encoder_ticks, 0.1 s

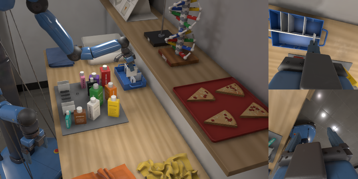R joints 13 4 110 0 -115 -13, 439 -299 152, 0 0 -100, 0 -100 0, 94. L joints 41 22 84 -2 -89 5, 492 577 149, 20 21 -96, 72 -69 0, 2. Torso joints 732. Base. Camera 1168 -848 1133, -33 73 -59, 90 44 4
2197,2096,3303,2048,745,1899,94,2509,2294,3005,2028,1034,2109,2,732,0,0,2048

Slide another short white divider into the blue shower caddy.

2197,2096,3303,2048,745,1899,94,2524,2364,2889,2031,1085,2096,0,732,0,0,2048
